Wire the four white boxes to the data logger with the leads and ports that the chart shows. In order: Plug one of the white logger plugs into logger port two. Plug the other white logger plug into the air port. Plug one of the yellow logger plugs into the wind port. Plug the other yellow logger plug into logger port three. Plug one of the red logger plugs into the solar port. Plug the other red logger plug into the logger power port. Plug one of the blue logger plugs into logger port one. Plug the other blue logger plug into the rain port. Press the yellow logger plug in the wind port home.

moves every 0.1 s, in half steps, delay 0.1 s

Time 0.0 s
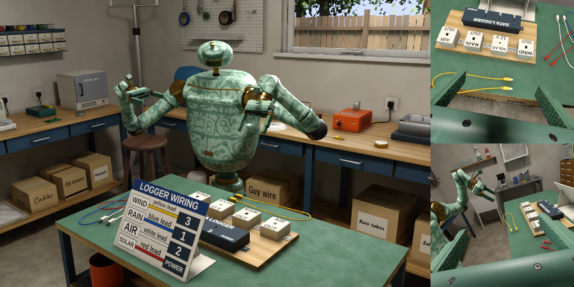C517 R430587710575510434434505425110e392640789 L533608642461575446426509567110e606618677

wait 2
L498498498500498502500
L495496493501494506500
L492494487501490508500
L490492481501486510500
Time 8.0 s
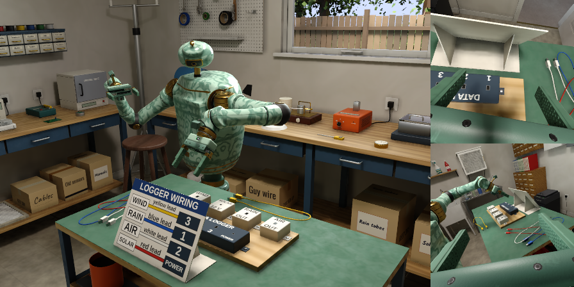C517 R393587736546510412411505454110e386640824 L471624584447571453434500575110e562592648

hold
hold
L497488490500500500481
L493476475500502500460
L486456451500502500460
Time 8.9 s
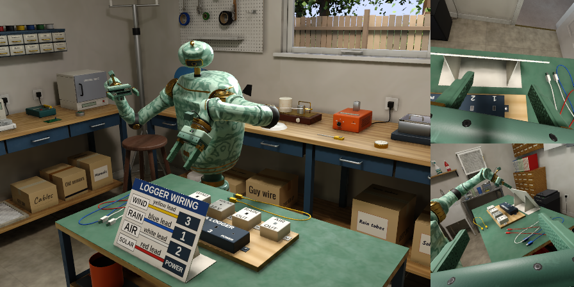C517 R393587736546510412411505454110e386640824 L466612567446571455436500577072e549593640

L475492408498502500460
L478500414498500500460
L481502424498500500470
L485502445
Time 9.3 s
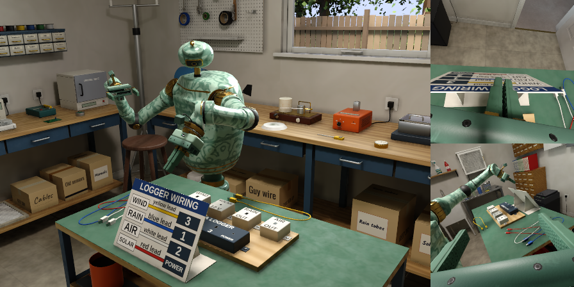C517 R393587736546510412411505454110e386640824 L461611548445571457437499578000e529592632

L492502467
L498500482
hold
hold
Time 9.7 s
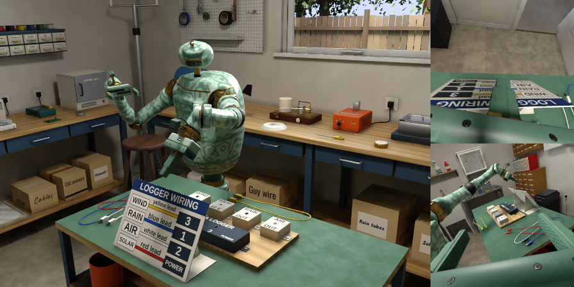C517 R393587736546510412411505454110e386640824 L459612541445571456438499578000e516590631

hold
L495502507495506495510
L490504517491512491500
L500506546486518486500
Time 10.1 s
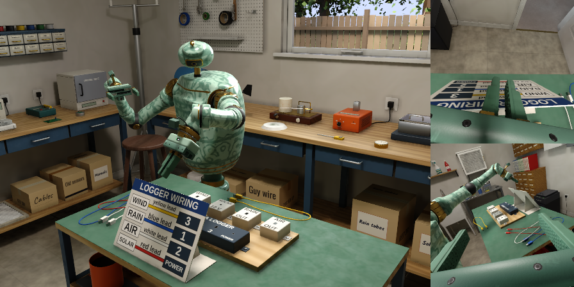C517 R393587736546510412411505454110e386640824 L458612542445571456440503580010e516590631

L513508577484524482500
L521510594483528480509
L516514615477536473500
L504520636472546465507
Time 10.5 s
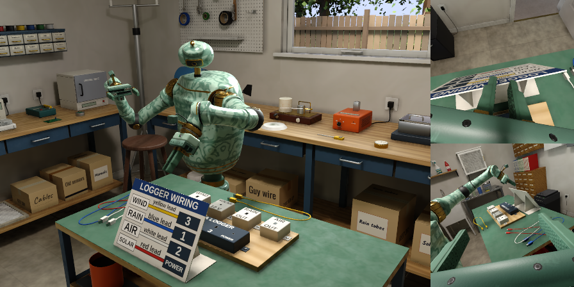C517 R393587736546510412411505454110e386640824 L460614558448573456456522587019e534593633

L478522634469554459500
L447522613469556459504
L405524580469556459500
L369524550469556459500e394500458
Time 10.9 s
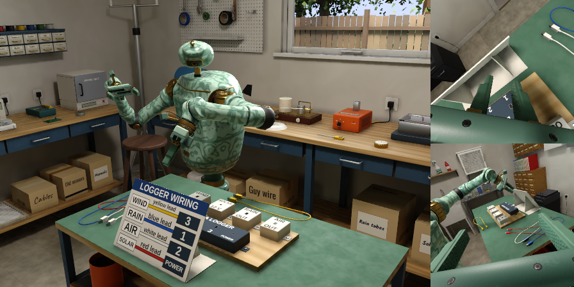C517 R393587736546510412411505454110e386640824 L453618584453576456501551586030e545593638

L347522535471556459500e358498459
L342516527469556459500e348494472
L352524522471556459500
L369526516471556461503
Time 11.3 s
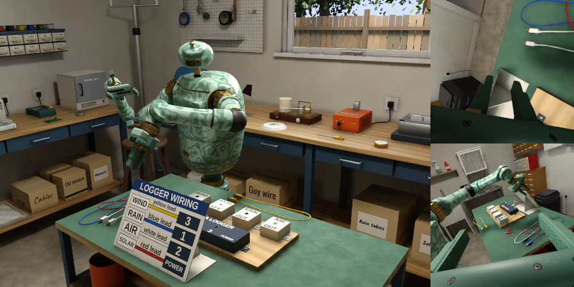C517 R393587736546510412411505454110e385640824 L421624592458580457551560562030e518593630

L399534512473558461500
L429542509473558461500
L454554506475558461500
L474564503475558461500
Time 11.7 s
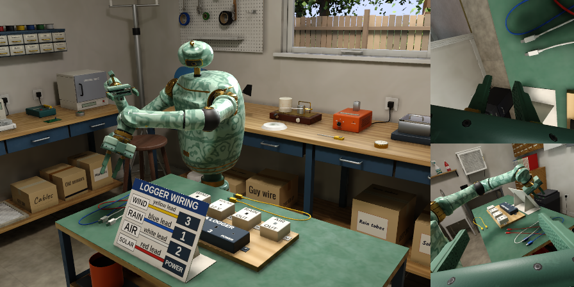C517 R393587736546510412411505454110e386640824 L401632594465583457586547520033e493592633

L492574497477560462500
L505580493479560462500
L513580492481554462500
L515572492482548466500
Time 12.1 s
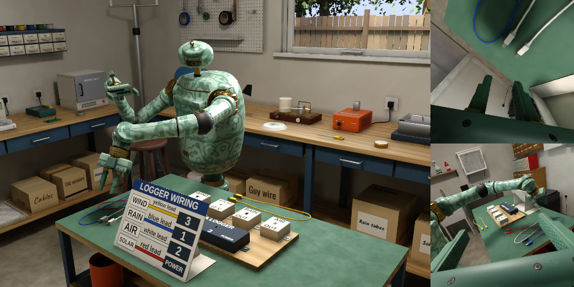C517 R393587736546510412411505454110e386640824 L399649594471585457594519473033e486595635

L515554492487538475500
L515532492492524485500
L511516493495512493500
hold
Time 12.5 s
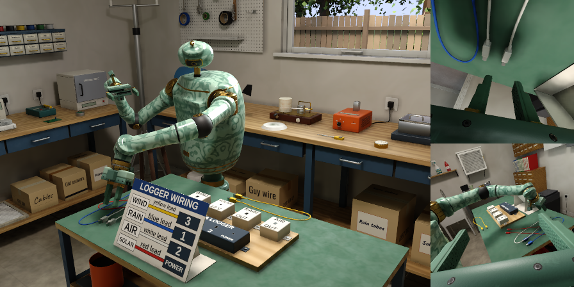C517 R393587736546510412411505454110e386640824 L402659592474586456587500450033e485599635

hold
hold
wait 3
L500496502
hold
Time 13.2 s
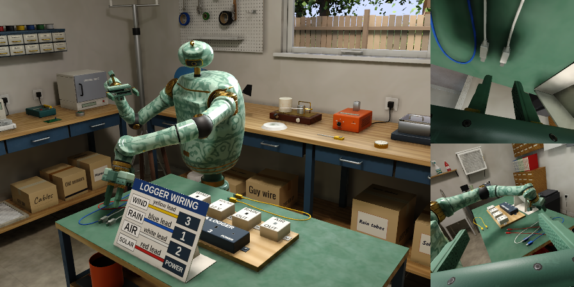C517 R393587736546510412411505454110e386640824 L402660591474586456586500450033e485599635

hold
L502500500
hold
L502502500
L500512502496500502500
L500526504489502507500
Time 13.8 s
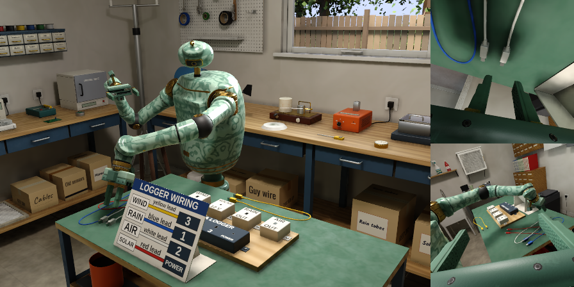C517 R393587736546510412411505454110e386640824 L402659591474586456586500450033e485599635

L503542506483504510500
L502552504483506510500
L498548502487504508500
L498536500493502505500
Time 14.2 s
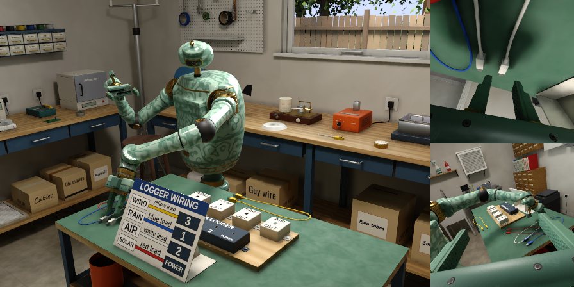C517 R393587736546510412411505454110e386640824 L402668592468579448585500447033e488604634

L498522498
L500512498
L500504500
hold
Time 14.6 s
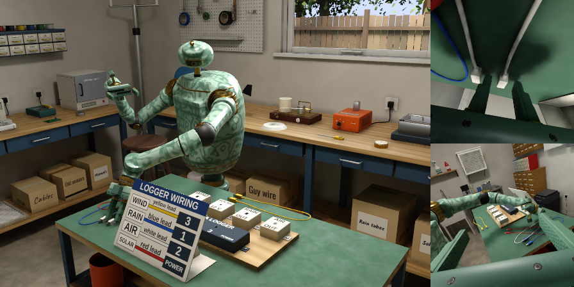C517 R393587736546510412411505454110e386640824 L402674592466577446585500447033e488608635

hold
L500502500500500500489
L500506498500502500488
hold
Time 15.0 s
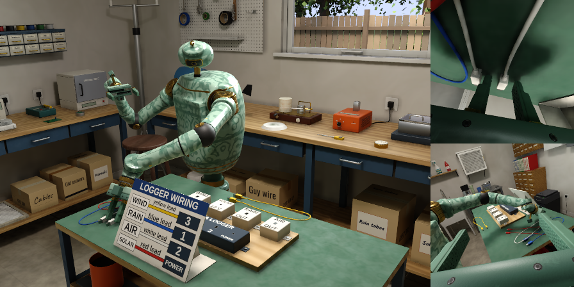C517 R393587736546510412411505454110e386640824 L402675592466577446584500446033e488608635

hold
hold
hold
hold
L500500500500500500479
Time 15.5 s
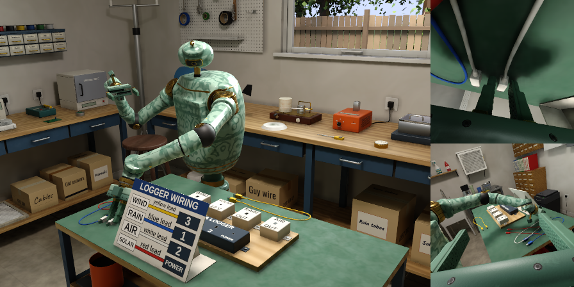C517 R393587736546510412411505454110e386640824 L402675592465577446584500446021e487608635

hold
hold
hold
L502498500
L502490500
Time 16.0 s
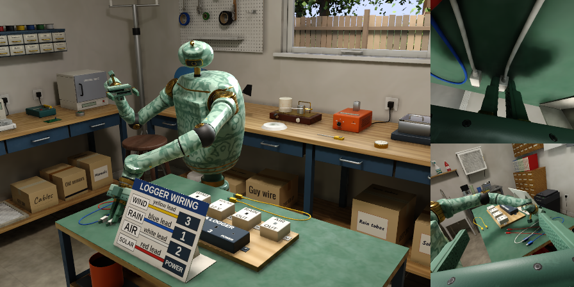C517 R393587736546510412411505454110e386640824 L402675592465577446584500446012e487608635

L502476500500498502500
L508452499505490507500
L514430498510480517500
L526416497516464530500
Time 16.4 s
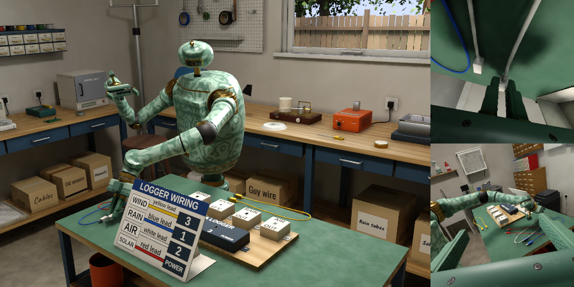C517 R393587736546510412411505454110e386640824 L403668591465577446587505450012e489606634

L534410498521450542500
L536412502526444547500
L537416506528442547500
L545426507528442547500
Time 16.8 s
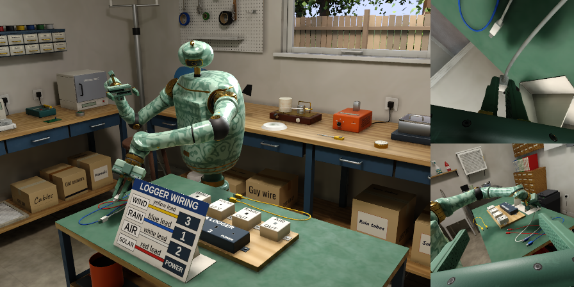C517 R393587736546510412411505454110e386640824 L410649591461574446592538487012e501600631

L557436507526444549500
L577452505528444549500
L597466500530444549500
L616480494530446549500
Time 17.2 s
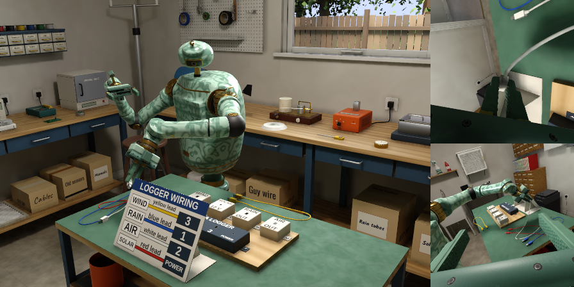C517 R393587736546510412411505454110e386640824 L424637592458572444568566533012e516598631

L629490486530446549500
L632496478530446549500
L627498471532446550500
L616500462532448550500
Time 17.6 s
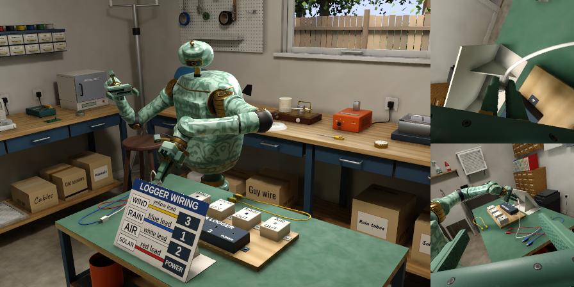C517 R393587736546510412411505454110e386640824 L451635588455568442522571567012e543596637

L606500457532450549500
L595500452534450548500e560492543
L587500451534450550500e547504537
L574510449532450550500
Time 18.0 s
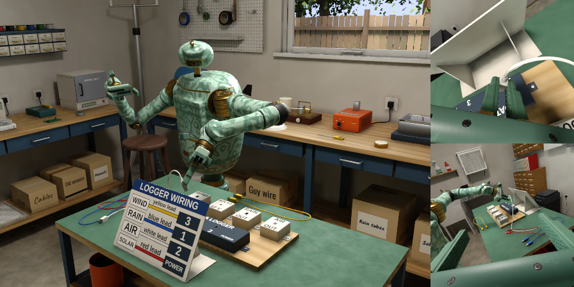C517 R393587736546510412411505454110e386640824 L473635579452566442469549582012e560591647

L562522450532450549500
L543544455530456545500
L523558461525464537500
L507554471517474526500
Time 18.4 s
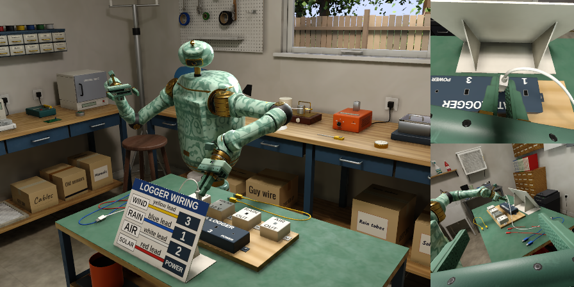C517 R393587736546510412411505454110e386640825 L484642568449562441431512571012e564593650

L498536482510484515500
L495516493
L498504498
L500500502500500500500
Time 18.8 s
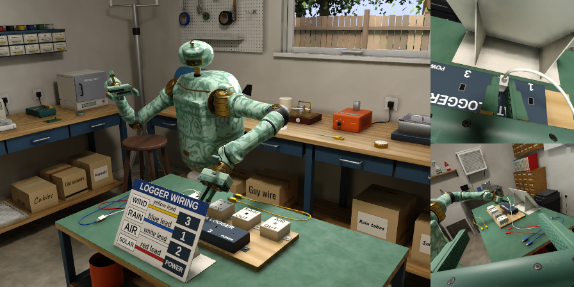C517 R393587736546510412411505454110e386640825 L484649564449561440424500565012e561595648

hold
hold
hold
L500506500502500500500
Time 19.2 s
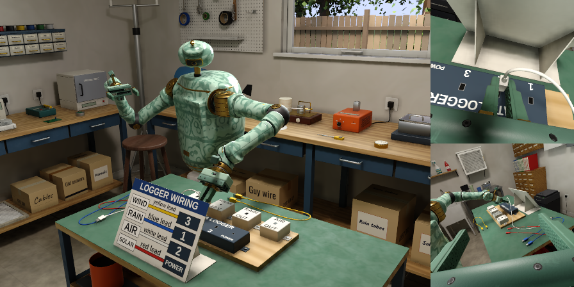C517 R393587736546510412411505454110e386640825 L484649565449561440424500565012e561595648

L500514500
L500522502504500498500
L500524502503500496500
L500524502
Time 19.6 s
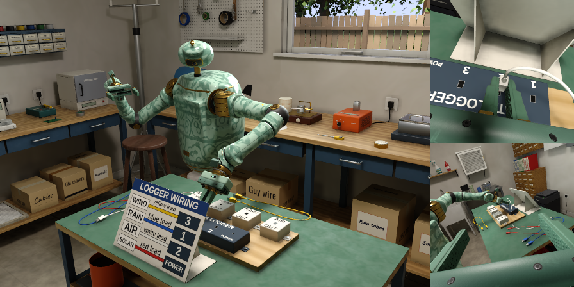C517 R393587736546510412411505454110e386640825 L484653565450563441424500565012e560595647

L502520500
L502518500
L500518502
L500522500
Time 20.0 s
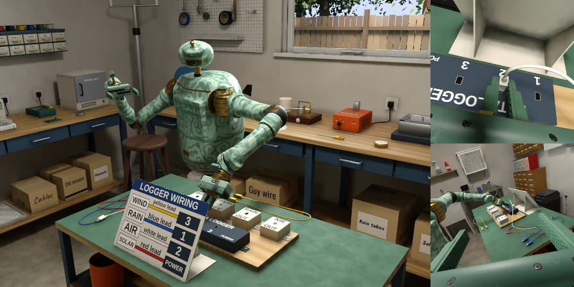C517 R393587736546510412411505454110e386640825 L484656565450563441424500565012e558595646

L500524500
L502524500
L502526500
L500518500504500498500
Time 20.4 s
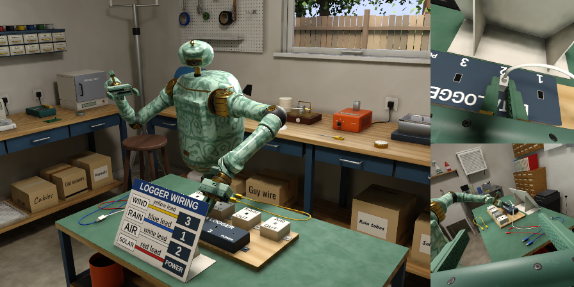C517 R393587737546509412411505454110e386640825 L484659565450562440424500565012e557595645

hold
L500512500
L500506500
hold
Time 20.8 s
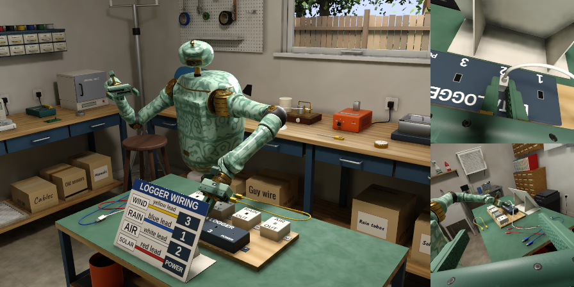C517 R393587736546510412411505454110e386640825 L484659565450563441424500565012e557595645

hold
L500500500
L500498500
L500496500
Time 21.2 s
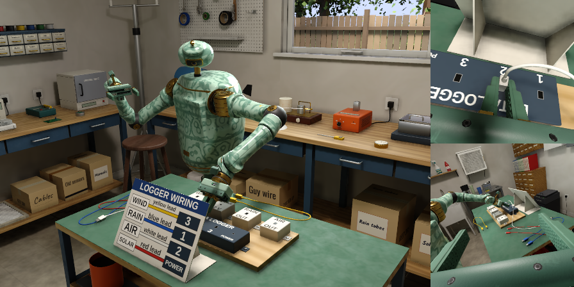C517 R393587736546510412411505454110e386640825 L484659565450564441424500565012e557595645

L500496500500500500520
hold
hold
hold
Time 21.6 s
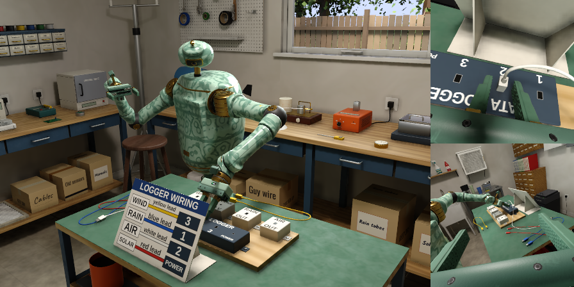C517 R393587736546510412411505454110e386640825 L484658565450564441424500565032e557595645

L502500502
L505494507
L510484513
L519470522
L524458529498504496500
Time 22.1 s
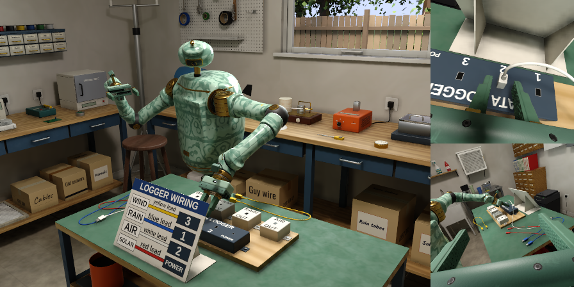C517 R393587736546510412411505454110e386640825 L486656566450564441424500565032e559595647

L516440528492514487500e532494528
L498426520485526474500
L472428517477538462500
L450440516474546455500
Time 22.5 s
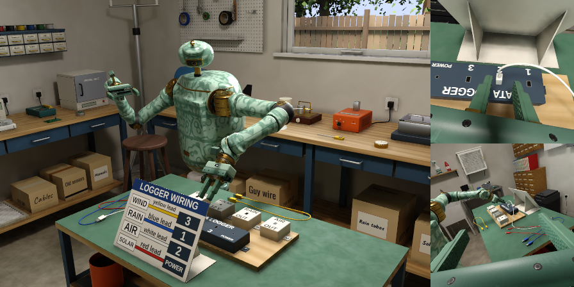C517 R393587736546510412411505454110e386640824 L488643572452566442434516573032e566593652

L430460519472550451500
L414480522472552451500
L406492523472552451500
L404498526474552453500
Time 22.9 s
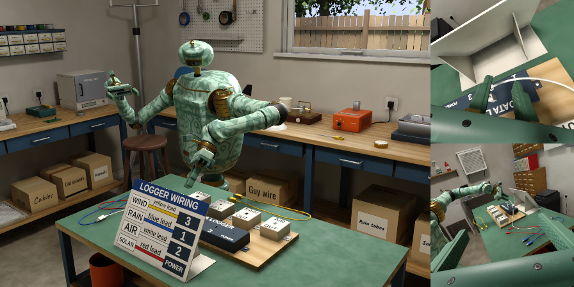C517 R393587736546510412411505454110e386640825 L472635576455571445476550583032e559591646

L405500528474554453500
L404502526474554453500
L402502526474556455500
L402500526476556455500
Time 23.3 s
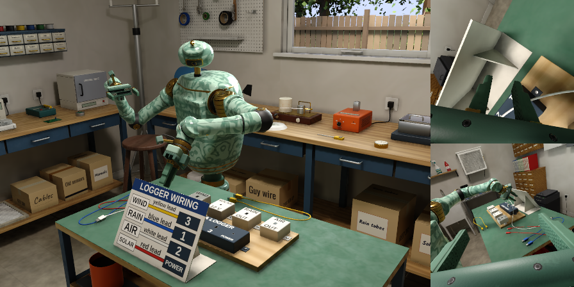C517 R393587736546510412411505454110e386640824 L451636582460575448529564571032e543595637

L404502526476556455500
L404508526479558456500
L404518526479558456500
L407528527479558456500e400494492
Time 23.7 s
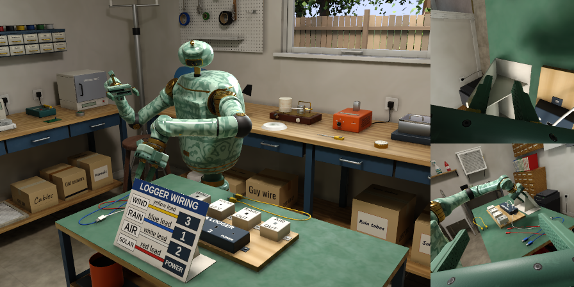C517 R393587736546510412411505454110e386640825 L430638588464580451574556537032e522598631

L409536527481560458500e403496500
L412544525481560460500
L416554524483558462500
L418556522483556462500
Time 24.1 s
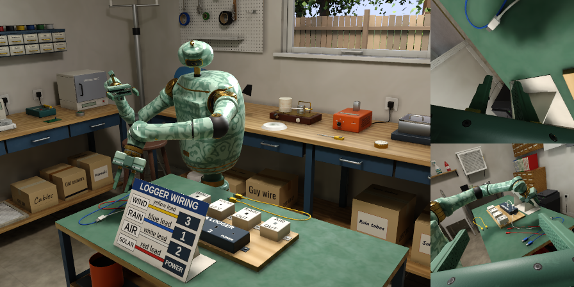C517 R393587736546510412411505454110e386640824 L410646593469583454595531492032e501598631

L424554521486552465500
L434548518488546469500
L453534514491534479500
L473520509495520489500
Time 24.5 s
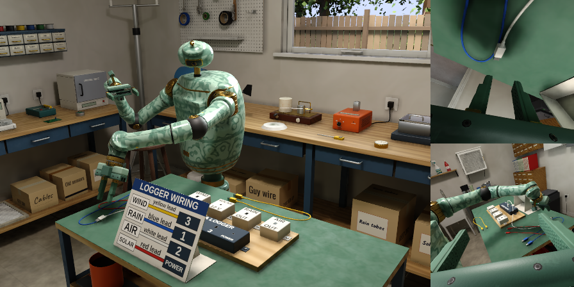C517 R393587736546510412411505454110e386640824 L394657598474586456590504456032e480601637

L488510503497510494500
hold
hold
hold
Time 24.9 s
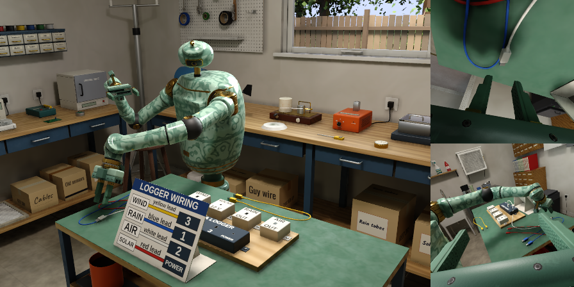C517 R393587736546510412411505454110e386640824 L391659598475586456586500450032e475602640

hold
L502508502494500503500
L500520504491502505500
L500538504485504510500
L500550504481504512500
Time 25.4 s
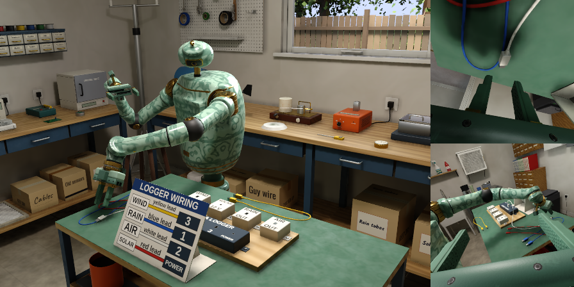C517 R393587736546510412411505454110e386640824 L391662599472583452586500449032e476603639

L500548502485504510500
L498538500
L498526500496502502500
L500516500
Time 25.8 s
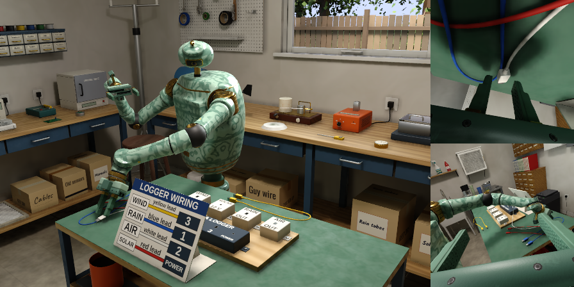C517 R393587736546510412411505454110e386640824 L391672599466577446585500447032e478609639

hold
L500500500
hold
hold
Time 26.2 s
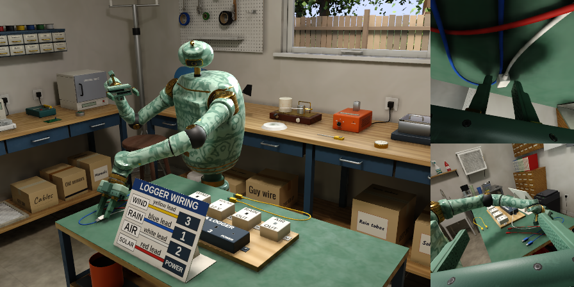C517 R393587736546510412411505454110e386640824 L391674599466576445585500447032e478611640

L502502500500500500496
L502506500500502500495
L500504500
hold
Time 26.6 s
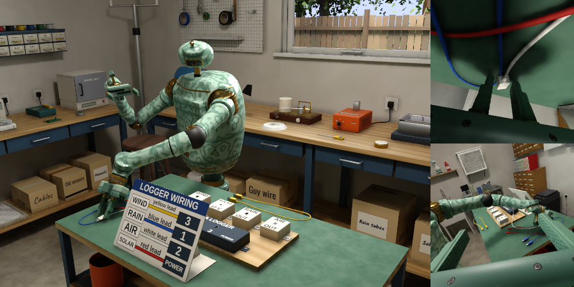C517 R393587736546510412411505454110e386640824 L391675599465576446584500446027e478611640

hold
L500498500500500500473
hold
hold
